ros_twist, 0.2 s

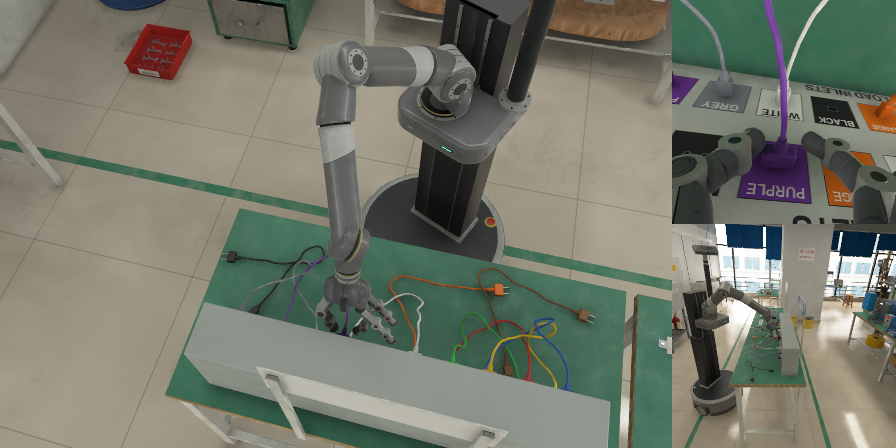R 708 171 979, 33 19 -92, -52 85 0, 35, tips 0 -31 176, 30 118 163, 0 27 178, -30 118 163. Base. Camera 1091 554 2471, -35 -35 -87, -64 77 -5

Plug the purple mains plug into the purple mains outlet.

twist: {linear: {x: 0.007, y: 0.002, z: -0.001}, angular: {x: 0.00, y: 0.00, z: 0.00}}
gripper: {position: 0.025}
thumb: {thumb_x: 0.000, thumb_y: 0.013, thumb_z: -0.001}
index: {index_x: 0.000, index_y: 0.000, index_z: 0.000}
middle: {middle_x: 0.000, middle_y: -0.017, middle_z: 0.000}
ring: {ring_x: 0.000, ring_y: 0.000, ring_z: 0.000}
cmd_vel: {linear: {x: 0.000, y: 0.000}, angular: {z: 0.00}}
